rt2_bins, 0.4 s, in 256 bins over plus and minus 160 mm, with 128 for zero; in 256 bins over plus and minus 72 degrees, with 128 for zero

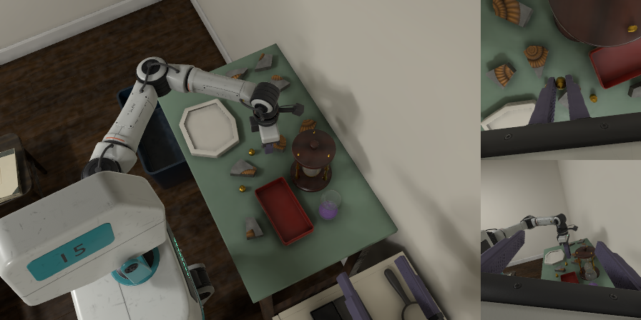R 481 -213 449, 4 100 -7, 92 -7 -38, 128. L 481 283 108, -1 0 -100, -25 -97 0, 18. Base. Camera 235 -337 1370, 11 43 -89, 91 -40 -8

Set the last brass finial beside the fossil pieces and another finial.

0 128 128 128 128 128 128 0 121 134 66 128 128 92 255 128 128 128
